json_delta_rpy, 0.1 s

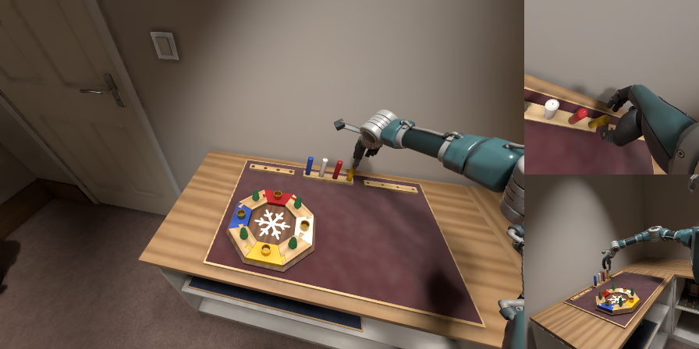R 722 -312 125, -1 0 -100, 91 -41 -1, 42, tips 15 18 125, 24 75 125, 6 75 125, -10 41 66, -22 40 59. Base. Camera 136 0 608, 72 4 -70, 5 -100 0

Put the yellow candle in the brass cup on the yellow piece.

{"arm": {"position": {"x": -0.9, "y": 0.7, "z": -5.0}, "grip": 0.38, "thumb": {"thumb_x": -0.5, "thumb_y": 5.9, "thumb_z": 0.9}, "index": {"index_x": 0.0, "index_y": -5.1, "index_z": 0.0}, "middle": {"middle_x": 0.1, "middle_y": -5.9, "middle_z": 0.4}}}
